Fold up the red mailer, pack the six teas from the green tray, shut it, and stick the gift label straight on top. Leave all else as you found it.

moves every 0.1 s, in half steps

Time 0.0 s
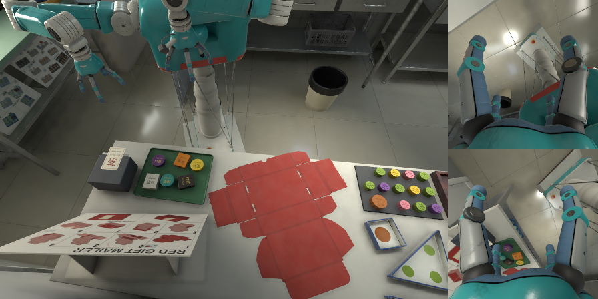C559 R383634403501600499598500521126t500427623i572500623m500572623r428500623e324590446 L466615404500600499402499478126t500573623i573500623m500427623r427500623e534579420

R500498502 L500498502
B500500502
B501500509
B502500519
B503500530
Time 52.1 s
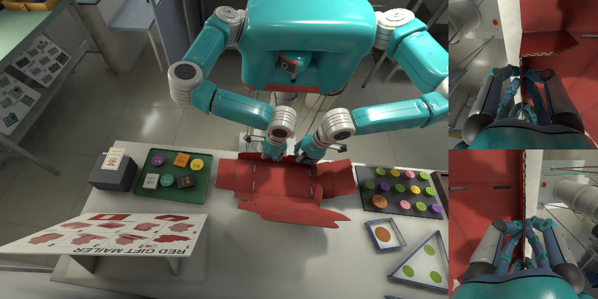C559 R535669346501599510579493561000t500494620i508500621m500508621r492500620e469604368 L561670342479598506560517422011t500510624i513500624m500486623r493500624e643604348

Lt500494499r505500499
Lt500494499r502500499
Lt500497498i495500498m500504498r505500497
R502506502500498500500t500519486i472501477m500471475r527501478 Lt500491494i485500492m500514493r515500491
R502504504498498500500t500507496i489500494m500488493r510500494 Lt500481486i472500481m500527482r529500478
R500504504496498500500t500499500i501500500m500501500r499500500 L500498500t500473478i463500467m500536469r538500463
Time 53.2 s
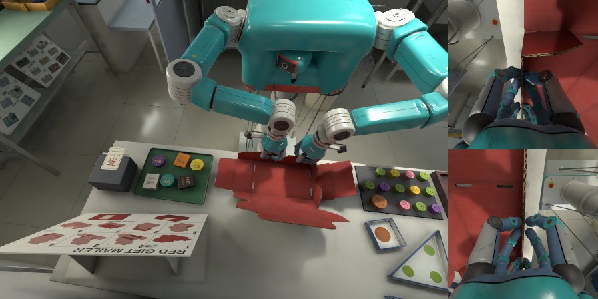C559 R535668346500600500579500561020t500484622i517500622m500517622r483500621e468602369 L561670342480598505560517422002t500506622i509500622m500490622r495500623e643604348

R500480502t500467501i529500501m500529501r470500502 Lt500475479i467500470m500533471r538500462
R500464502t500470501i530500501m500530501r469500501 Lt500473476i464500465m500535466r540500456
R496452504500498498500t500476500i526500500m500527500r474500500
R484450502496492492500i518500500m500519500r483500500
R468454498494484486500
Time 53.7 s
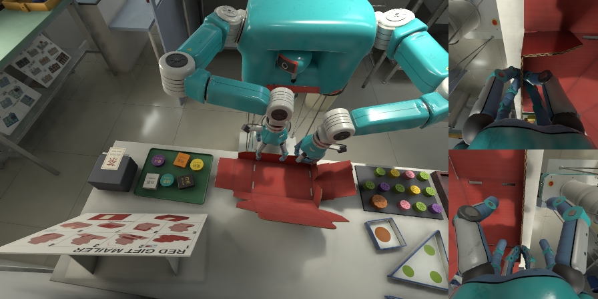C559 R533658347504600498576498565096t500445623i554500623m500554623r446500623e464597370 L561670342479598505560517422001t500505622i509500622m500490622r495500623e643604348

R446466492492474474500
R430476486490464466500
R420486482488460460500r499500500
R420492478486458458500
R422502470482458458500
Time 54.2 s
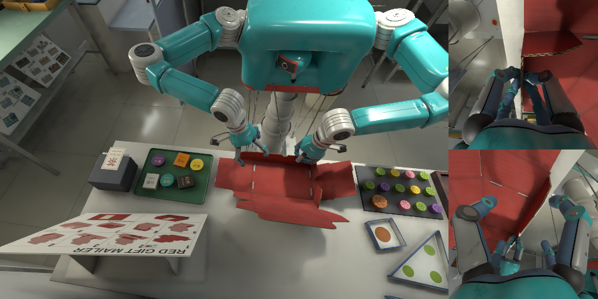C559 R514653341538592494547486587100t500443623i556500623m500556623r444500623e439601388 L561670342480598505560517422001t500505622i509500622m500490622r495500623e643604348

R430510464480458460500 Li465500466m499535466r540500455
R438518460480460460500
R446522460480464462500
R458518470482474472500
R472512482486482482500
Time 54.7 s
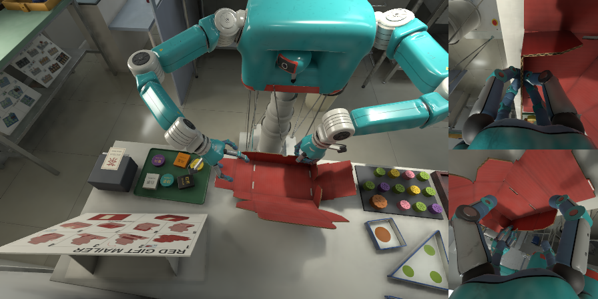C559 R499658332566575495515493599100t500443623i556500623m500556623r444500623e432614399 L561670342480598505560517422001t500505622i509500622m500490622r495500623e643604348

R488504492 Li465500467m499535467
R498500498498498498500
hold
Lt499473476m499535467
R500498500500500500500t500493501i492500500m500507500 Lt499473476m499535467r540500454
Rt500492500i482500500m500510499 Lt499473476m499535467
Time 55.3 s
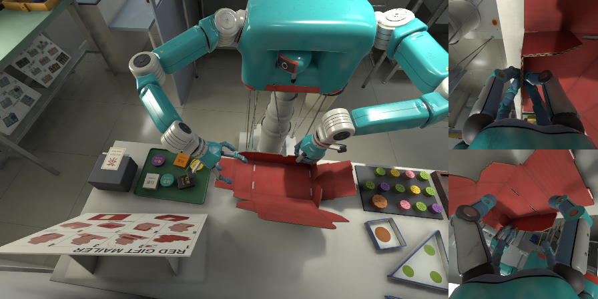C559 R499658331568573495512495599106t500440623i553500623m500559623r444500623e432616399 L561670342479598505560517422001t500505622i509500622m500490622r495500623e643604348

Rt500483496i488500503m500519495 Lt499473476m499535467
Rt500477491i490500503m500519494 Lt499473476m498535467
Rt500479491i491500502m500519492 Lt499473476m498535467
Rt500485493i488500501m500515493 Lt499473476m498535467
Rt500490494i487500500m500512493 Lt499473476i465500468m498535467
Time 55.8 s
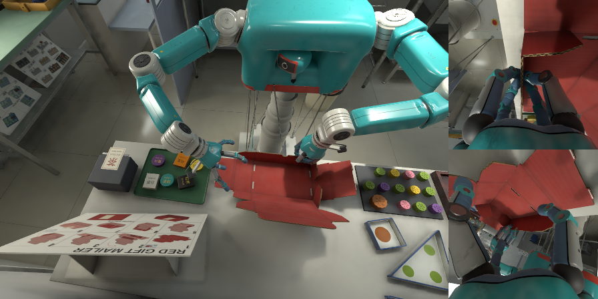C559 R499658331568573495512495599126t500414614i536500626m500584615r444500623e432616399 L561670342479598505560517422001t500505622i509500622m500490622r495500623e643604348

Rt500492496i487500500m500509495 Lt499473476m498535467
Rt500493496i487500499m500507496 Lt499473476m498535467r540500453
Rt500493495i487500498m500506497 Lt499473476m498535467
Rt500493494i486500497m500505497 Lt499473476m498535467
Ri490500498m500505497 Lt499473475m498535467
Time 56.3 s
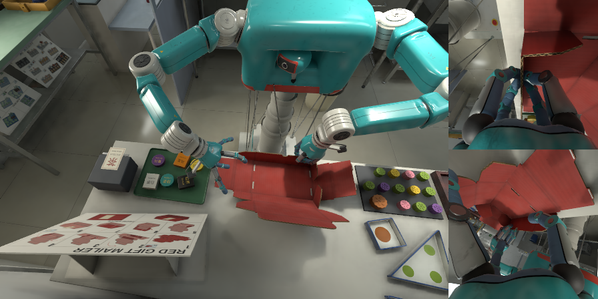C559 R499658331568573495512495599126t500403607i518500624m500594609r444500623e432616399 L561670342479598505560517422001t500505622i509500622m500490622r495500623e643604348

Rt500498498m500504497 Lt499473475m498535467
Lt499473476m498535468
Lt499473476m498535468
R502502502m500501499 Lt499473476m498535468
R504510500502500500500 Lt499473476m498535468
R510522500504502500500 Lt499473476m498535468
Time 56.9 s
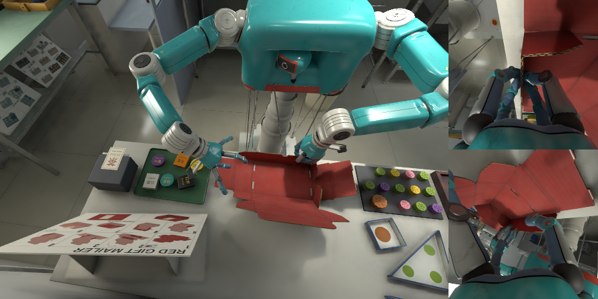C559 R499660331568573496512494599126t500402605i513500623m500598607r444500623e432616399 L561670342479598505560517422001t500505621i509500622m500490622r495500623e643604348

R516534498504504500500 Lt499473476i466500469m498535468
R520540498504504500500 Lt499473476m497535468r540500452
R522540496 Lt499473476m497535468
R526534496 Lt499473476m497535468
R526528498500500502500 Lt499473476m497535468
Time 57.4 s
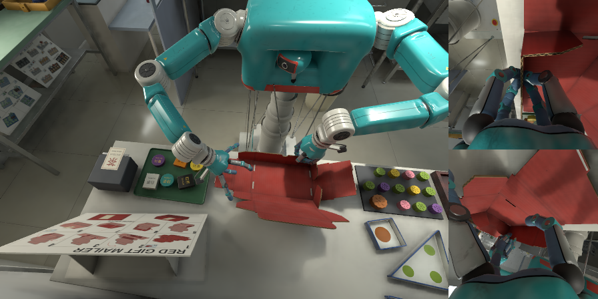C559 R505670330568573496515491599126t500402605i513500623m500598606r444500623e435622396 L561670342479598506560517422001t500505621i509500622m500490622r495500623e643604348

R522522498 Lt499473476m497535468
R514514498 Lt499473476m497535468
R508506500 Lt499473476m497535468
Lt499473476i466500470m497535468
Lt499473475m497535468r541500451
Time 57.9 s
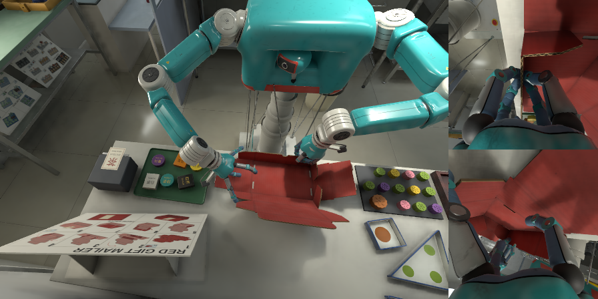C559 R508674329567574496515491599126t500402605i513500623m500598606r444500623e437624394 L561670342479598505560517422001t500505621i509500622m500490622r495500623e643604348

Lt499473475m497535468
Lt499473475m497535468
Lt499473475m497535468
Lt499473476m497535468
R500498500 Lt499473476m497535468
Lt499473475m497535468
Lt498473475i467500471m497535468r541500450
Lt498473475m497535468
Lt498473475m497535468
Rt500505504m500498502 Lt498473475m497535468
Rt500517513m500487510 Lt498473475m497535468
Rt500526517m500483513 Lt498473475m497535468
Rt500503503m500483512 Lt498473475m497535468
R502500504t500505503m500482510 Lt498473475m497535468
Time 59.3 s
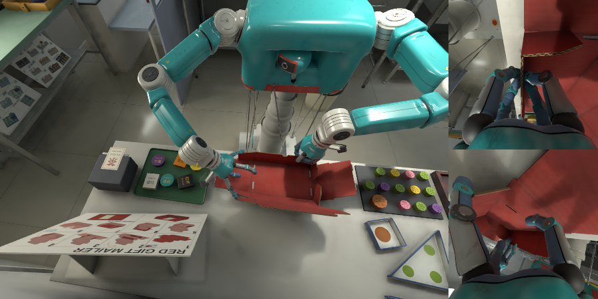C559 R507673329567574495515492599126t500416617i513500623m500586616r444500623e437623394 L561670342480598505560517422001t500505621i509500622m500490622r495500623e643604348

Rt500513507m500481509 Lt498473475m497534468r541500449
Rt500519509m500481508 Lt498473475i467500472m497534468
Rm500480507 Lt498473475m497534468
Rm500480506 Lt498473475m497534468
Rt500505501m500480504 Lt498473475m497534468
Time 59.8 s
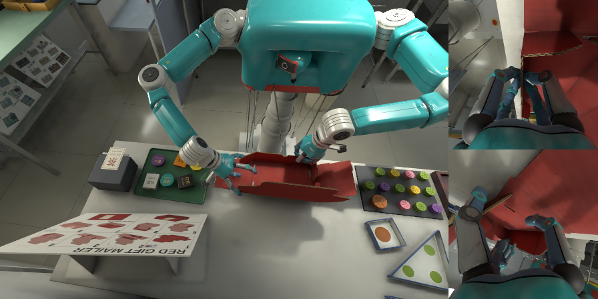C559 R508674329568574496515491599122t500430623i513500623m500565626r444500623e437624394 L561670342479598505560517422001t500505621i509500622m500490622r495500623e643604348

Rt500508502m500483503 Lt498473475m497534468
Rt500511502m499489501 Lt498473475m497534468
Lt498473475m497534468
Lt498473475m497534468
Lt498473475i468500473m496534469r541500448
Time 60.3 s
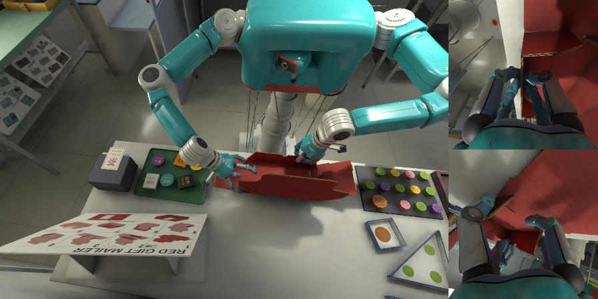C559 R508674329567574496515491599099t500440625i513500623m500552628r444500623e437624394 L561670342479598505560517422001t500505621i509500622m500490622r495500623e643604348

Lt498473475m496534469
Rt500510499m500495500 Lt498473475m496534469
Rt500512498m500492500 L502504502t498473475m496534469
Rt500512498m500490501 Lt498473475m496534469
Rt500512496m500490500 Lt498473475m496534469
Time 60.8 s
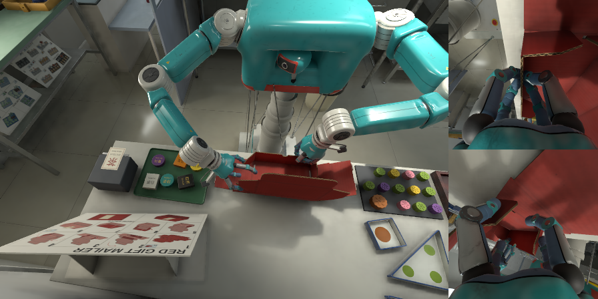C559 R508674329567574496515491599085t500450623i513500623m500548628r444500623e437624394 L561670342479598505560517422001t500505621i509500622m500490622r495500623e643604348

Rt500514496m500490500 Lt498473475m496534469
Rt500514495m500490499 Lt498473475i468500474m496534469
Lt498473475m496534469
Lt498473475m496534469r541500447
Lt498473475m496534469
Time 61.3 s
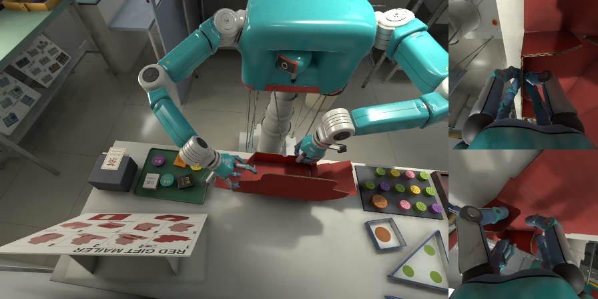C559 R508674329567574496515491599064t500463618i513500623m500540627r444500623e437624394 L561670342479598505560517422001t500505621i509500622m500490622r495500623e643604348

Lt498473475m496534469
Lt498473475m496534469
Lt498473475m496534469
Lt498473475m496534469
Lt498473475m496534469
R504498500 Lt498473475m496534469
R510498502498500500500 Lt498473475m496534469
R516498502494500500500 Lt498473475i469500475m496534469r541500446
R522498502492500500500 L502506502t498473475m496534469
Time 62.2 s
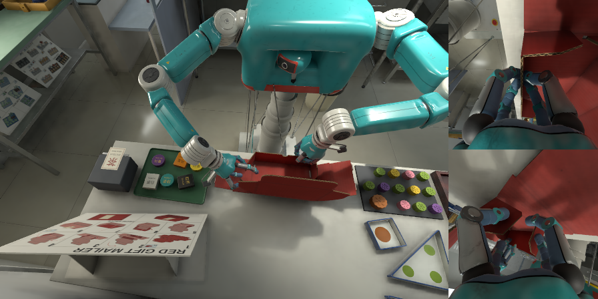C559 R509674329567574495515493599060t500465618i513500623m500538627r444500623e437624394 L561670342479598505560517422001t500505621i509500622m500490622r495500623e643604348

R528500502494500504500 Lt498473475m496534469
R534500500494500510500 Lt498473475m496534469
R538498498494500514500e518478472 Lt498473475m496534469
R540498498498500518500e524474466 Lt498473475m496534470
R540498496500500520500 Lt498473475m496534470
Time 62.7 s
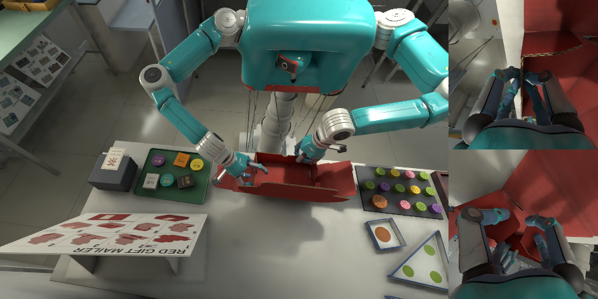C559 R518674329560580491515499599058t500465618i513500623m500537627r444500623e441620389 L561670342479598505560517422001t500505621i509500622m500490622r495500623e643605348

R540498496500500520500 Lt498473475m496534469
R536498496502500518500 Lt498473475m496534469
R528498498502500514500 Lt498473475m496534469
R506496500500500502500 Lt498473475m496534469r541500445
R484496504498500488500 Lt498473475i469500476m496534470
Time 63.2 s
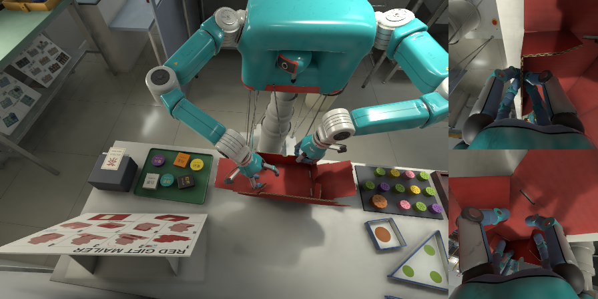C559 R525674328550586492515500599057t500466618i513500623m500536627r444500623e447617382 L561670342479598505560517422001t500505621i509500622m500490622r495500623e643605348

R462496506498500478500t500486506 Lt498473475m496534470
R452496506496500472500t500485506 Lt498473475m495534470
R450496504496500472500t500485505 Lt498473475m495534470
R454496504496500476500t500484502 Lt498473475i470500476m495534470
R464498504498500484500t500494501 Lt498473475m495534470
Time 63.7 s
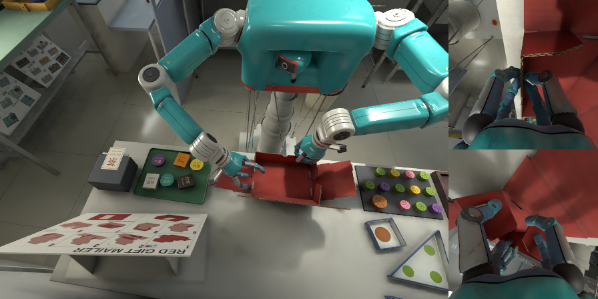C559 R513673329568573490515500599075t500448624i513500623m500536627r444500623e437623394 L561670342479598505560517422001t500505621i509500622m500490622r495500623e643605348

R476498502498500490500t500502500 Lt498473475m495534470
R490498500500500494500t500507499 Lt498473475m495534470
Rt500506499 Lt498473475m495534470
Rt500503499 Lt498473475m495534470r541500444
R500498502 Lt498473475m495534470
R502498502 Lt498473475m495534470
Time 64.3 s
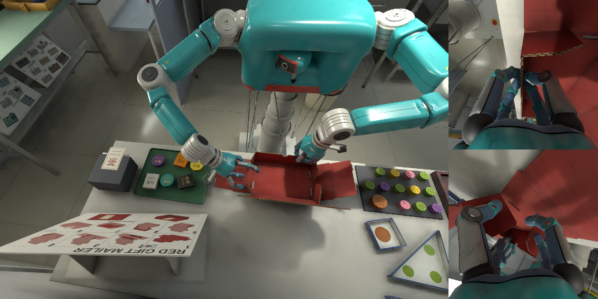C559 R510673329571569489515500599071t500452623i513500623m500536627r444500623e436625396 L561670342479598505560517422001t500505621i509500622m500490622r495500623e643605348

R512498502500500506500 Lt498473475m495534470
R524498502502500514500 Lt498473475m495534470
R538500502502500520500 Lt498473475m495534470
R548500502504500526500 Lt498473475i470500477m495534470
R552498502504500528500 Lt498473475m495534470
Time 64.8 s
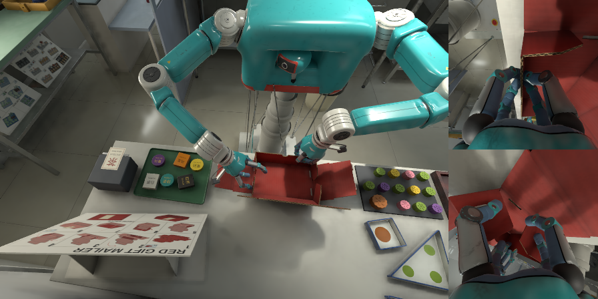C559 R517674330561579491515500599072t500451623i513500623m500536627r444500623e440620390 L561670342479598505560517422001t500505621i509500622m500490622r495500623e643605348

R550498500504500526500t500501500 Lt498473475m495534471
R544498500502500522500t500502501 Lt498473475m495534470
R536498502502500518500 Lt498473475m495534470
R526498500502498510500t500500501 Lt498473475m495534470r541500443
R514498494500500506500t500498500 Lt498473475m495534471
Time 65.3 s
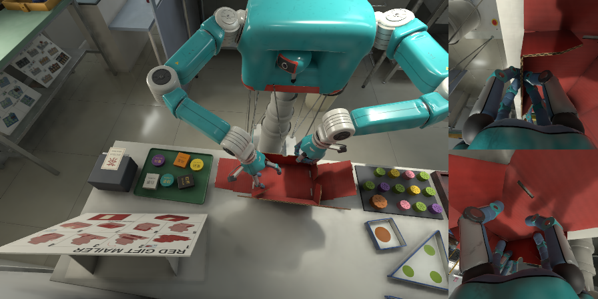C559 R528674329546589493515500599069t500454624i513500623m500536627r444500623e449616380 L561670342479598505560517422001t500505621i509500622m500490622r495500623e643605348

R504498488500500502500 Lt498473475m495534471
R496498482 Lt498473475m495534471
R486498488500500492500 Lt498473475i471499477m495534471
R476496500498500486500t500498499 Lt497473475m495534471
R458494508496500476500 Lt497473476m495534471
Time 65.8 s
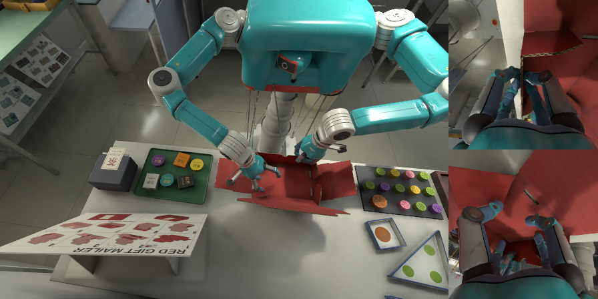C559 R525674327549587493515500599070t500453623i513500623m500536627r444500623e449617381 L561670342479598505560517422001t500505621i509500622m500490622r495500623e643605348

R446496514496500470500t500497498 Lt497473476m495533471
R440496512496500470500 Lt497473475i471499478m495533471
R446496508496500474500t500499500 Lt497473475i471499478m495533471
R458498504496500478500t500501501 Lt497473475i471499478m495533471
R470498504498500484500t500502501 Lt497473475i471499478m495533471r541500442
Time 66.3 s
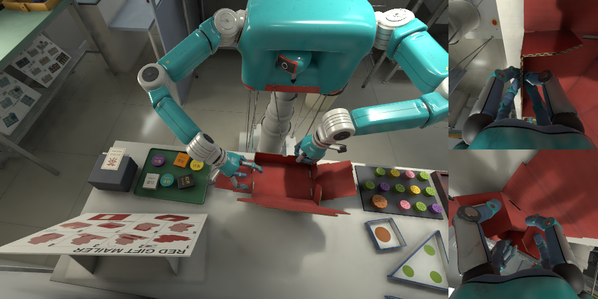C559 R512673329569572489515500599073t500450622i513500623m500536627r444500623e437624395 L561670342479598505560517422001t500505621i509500622m500490622r495500623e643605348

R484498502 Lt497473475i471499478m495533471
Lt497473475i471499478m494533471
Lt497473475i471499478m494533471
Lt497473475i471499478m494533471
Lt497473475i471499478m494533471
Lt497473475i471499478m494533471
Lt497473475i471499478m494533471
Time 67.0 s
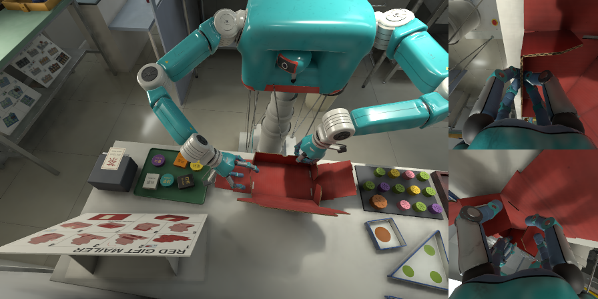C559 R510673329571569489515500599071t500452623i513500623m500536627r444500623e436625396 L561670342479598505560517422001t500505621i509500622m500490622r495500623e643605348

R502498502 Lt497473475i471499478m494533471
Lt497473475i471499478m494533471
Lt497473475m494533471
Lt497473475m494533471r541500441
Lt497473476i472499479m494533472
Rt500492501i484500492m500513498r492500500 Lt497473476i472499479m494533472
Rt500491501i483500490m500520499 Lt497473475i472499479m494533472
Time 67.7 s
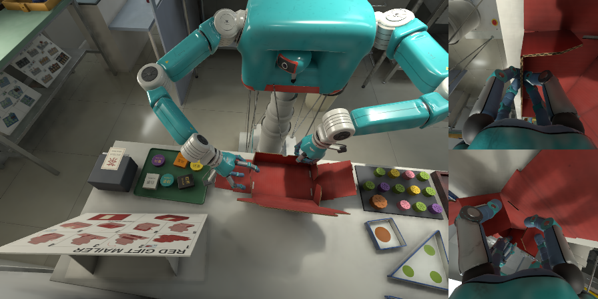C559 R510673329571569489515500599079t500448623i507500621m500541627r440500624e436625396 L561670342479598505560517422001t500505621i509500622m500490622r495500623e643605348

Rt500491501i484500490m500520499r493500500 Lt497473475i472499479m494533472
Rt500492500i485500488m500520497r496500499 Lt497473476i472499479m494533472
Rt500492500i486500487m500520495 Lt497473476i472499479m494533472
Rt500492500i487500487m500519494r498500500 Lt497473475i472499479m494533472
Rt500493500i491500489m500519493 Lt497473475i472499479m494533472
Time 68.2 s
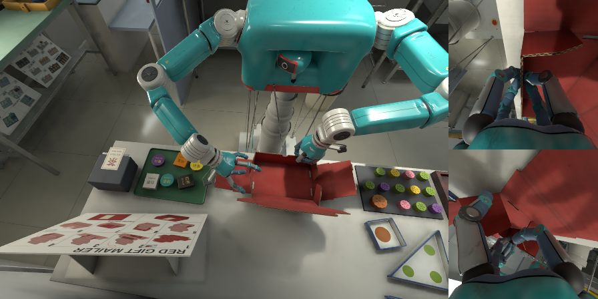C559 R510673329571569489515500599122t500435624i486500603m500571622r434500623e436625396 L561670342479598505560517422001t500505621i509500622m500490622r495500623e643605348

Rt500493499i495500491m500519491 Lt497473475i472499479m494533472
Rt500492498i497500493m500518490 Lt497473475i472499479m494533472
Rt500492498i499500494m500515491 Lt497473475i472499479m494533472
Rt500492498i499500494m500511493 Lt497473475i472499479m494533472
Rt500493498i500500494m500508494 Lt497473475i472499479m494533472
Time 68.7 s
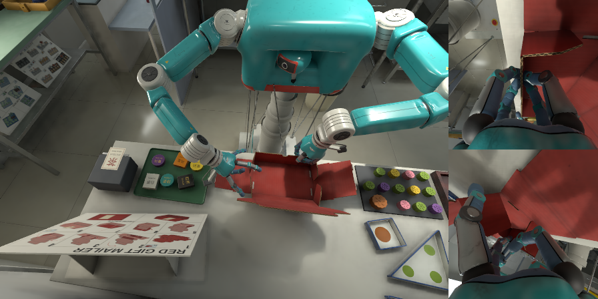C559 R510673329571569489515500599126t500423621i482500593m500593610r434500623e436625396 L561670342479598505560517422001t500505621i509500622m500490622r495500623e643605348

Ri500500494m500506495 Lt497473475i472499479m494533472
R500498494502498500500i500500494 Lt497473476i472499480m494533472
R498498486504492500500t500501500i500500494 Lt497473476i472499480m494533472
R496498474508486500500t500501500i500500494 Lt497473476i472499480m494533472
R494496462512478500500t500501500i501500494 Lt497473475i472499479m494533472
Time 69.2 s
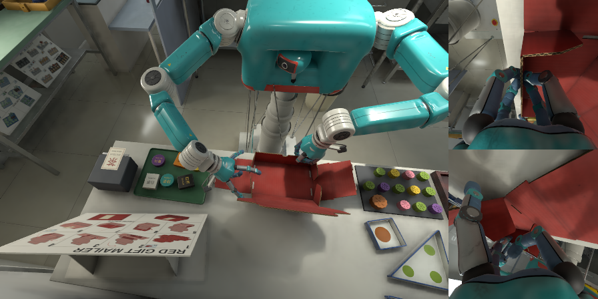C559 R509674325572570498507495600126t500421621i482500584m500596608r434500623e439626392 L561670342479598505560517422001t500505621i509500622m500490622r495500623e643605348

R502496462514476498500t500501500i501500494 Lt497473475i472499479m494533472
R514496470510480498500i501500496 Lt497473475i472499479m494533472
R522498484506484500500 Lt497473475i472499479m494533472
R526498496502488502500 Lt497473475i472499479m494533472
R524498506 Lt497473475i472499479m493533472
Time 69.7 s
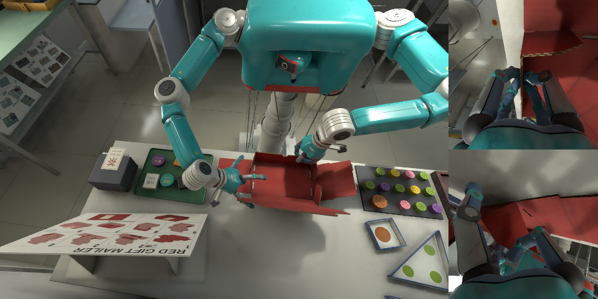C559 R514673320571569514491489599126t500422621i483500579m500596608r434500623e452626381 L561670342479598505560517422001t500505621i509500622m500490622r495500623e643605348

R518498516498498500500 Lt497473475i473499479m493533472
R512498522496500500500 Lt497473475i473499480m493533472
R510498524494502500500 Lt497473475i473499480m493533472
R508498522494506500500t500499500 Lt497473475i473499480m493533472
R508498524494508502500t500498500 Lt497473475i473499480m493533472
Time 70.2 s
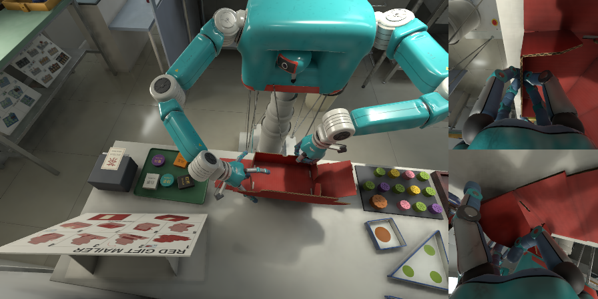C559 R517674326571570509494493600126t500421620i483500579m500596608r434500623e448627384 L561670342479598505560517422001t500505621i509500622m500490622r495500623e643605348

R510498522494512502500t500501501 Lt497473475i473499480m493533472
R512498520492514502500 Lt497473475i473499480m493533472
R512498516494514502500 Lt497473475i473499480m493533472
R512498512496510502500 Lt497473475i473499480m493533472
R508498508498506502500 Lt497473475i473499480m493533472
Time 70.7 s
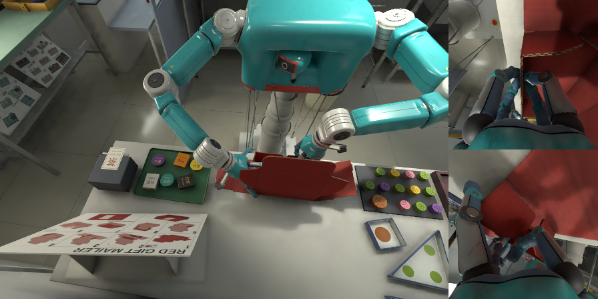C559 R520673329570571498505498600126t500421620i483500579m500596608r434500623e442625389 L561670342479598505560517422001t500505621i509500622m500490622r495500623e643605348

Rt500502502 Lt497473475i473499480m493533472
Rt500503502 Lt497473475i473499480m493533472
R502498500500500500500 Lt497473475i473499480m493533472
Rt500500499 Lt497473475i473499480m493533472
R502498502t500495496 Lt497473476i473499481m493533473
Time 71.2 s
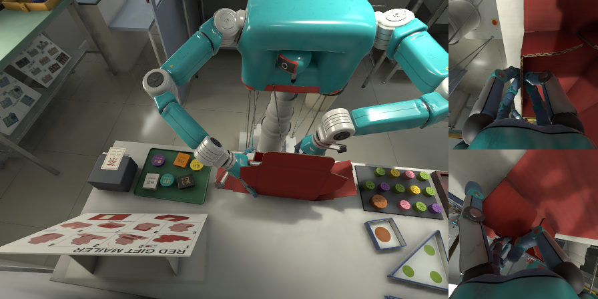C559 R520673329570572497506498600126t500421621i483500579m500596608r434500623e441625390 L561670342479598505560517422001t500505621i509500622m500490622r495500623e643605348

R504498502500500500500t500490494 Lt497473476i473499481m493533473
R504498502500502500500t500494497 Lt497473476i473499481m493533473
R502498502498506500500t500500501 Lt497473475i473499480m493533472
R502498502498510502500t500505503i500500501 Lt497473475i473499480m493533472
R504498504498510502500t500507504 Lt497473476i473499481m493533473
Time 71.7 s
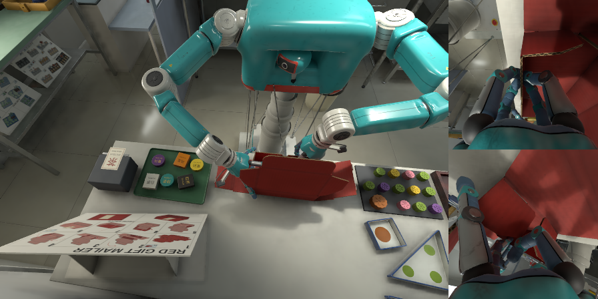C559 R521674330569572493512499599126t500416618i483500579m500596608r434500623e441625390 L561670342479598505560517422001t500505621i509500622m500490622r495500623e643605348

R504496504498506500500t500504502 Lt497473476i473499481m493533473
R504498502498504500500t500505502 Lt497473476i473499481m493533473
R502498502t500505502 Lt497473476i473499481m493533473
Rt500504502 Lt497473476i473499481m493533473
Rt500501501 Lt497473476i473499481m493533473
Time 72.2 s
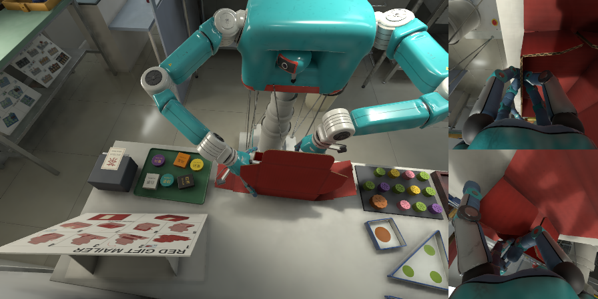C559 R521674330569572490514500599126t500421620i483500579m500596608r434500623e440624391 L561670342479598505560517422001t500505621i509500622m500490622r495500623e643605348

Rt500502502 Lt497473476i473499481m493533473
Rt500506503m500494505 Lt497473476i473499481m493533473
Rt500505503m500493506 Lt497473476i473499481m493532473
Rt500503501 Lt497473476i473499481m493532473
R502498502t500498498m500493505 Lt497473476i474499481m493532473
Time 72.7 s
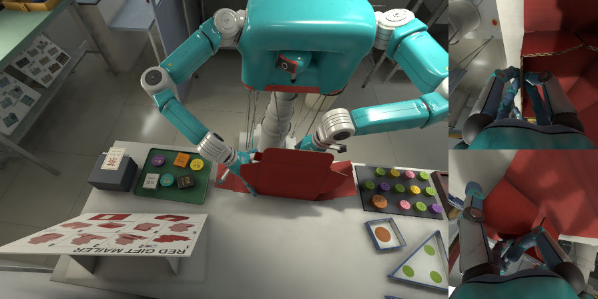C559 R521673330569572490514500599126t500422621i483500579m500590613r434500623e440624391 L561670342479598505560517422001t500505621i509500622m500490622r495500623e643605348

Rm500492505 Lt497473475i474499481m493532473
Rm500492505 Lt497473475i474499481m493533473
Rm500492505 Lt497473475i474498481m493532473
Rt500500499m500492504 Lt497473476i474498481m493532473
Rt500500499m500492504 Lt497473476i474498481m492532473
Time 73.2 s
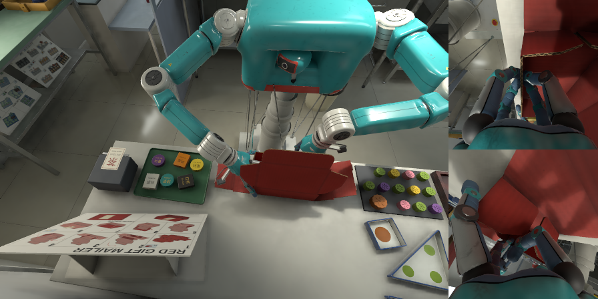C559 R521674330569572490514500599126t500420619i483500579m500581619r434500623e440624391 L561670342479598505560517422001t500505621i509500622m500490622r495500623e643605348

Rt500499499m500492504 Lt497473475i474498481m492532473
Rt500499499m500492504 Lt497473475i474498481m493533472
Rt500500499m500492504 Lt497473475i474498481m493533472
Rt500500499m500492504 Lt497473475i474498481m493533472
Rm500493503 L500504502t498485489i486499492m498519488r529500475
